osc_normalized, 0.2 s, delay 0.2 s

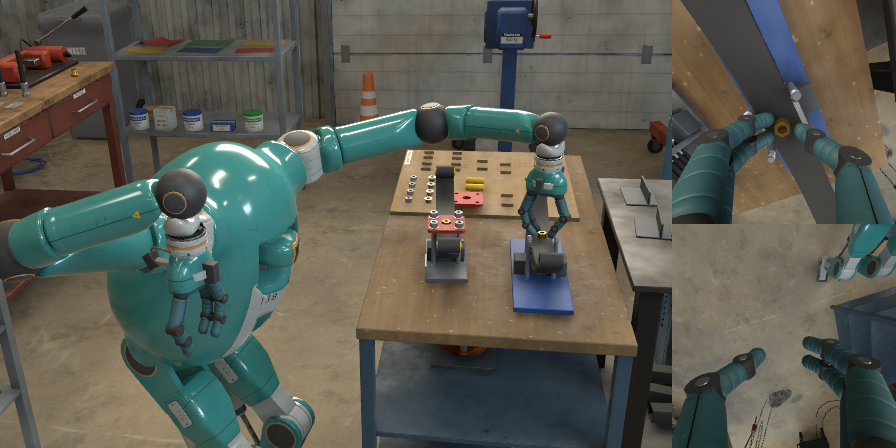R 267 -460 234, 0 0 -100, 0 100 0, 40, tips 0 -29 145, 12 28 146, -12 28 146. L 631 348 120, 0 0 -100, 97 -23 0, 22, tips 0 20 146, 12 -19 146, -12 -19 147. Base. Camera 917 -1311 886, -40 82 -41, 91 42 -4

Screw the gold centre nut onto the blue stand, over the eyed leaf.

[0.000, 0.000, 0.000, 0.000, 0.000, 0.000, 0.35, 0.000, 0.000, 0.000, 0.000, 0.000, 0.000, 0.000, 0.000, 0.000, -0.004, 0.011, 0.002, -0.004, 0.004, 0.674, 0.65, 0.000, 0.000, 0.000, 0.000, 0.000, 0.000, 0.000, 0.000, 0.000, 0.000, 0.000, 0.000]
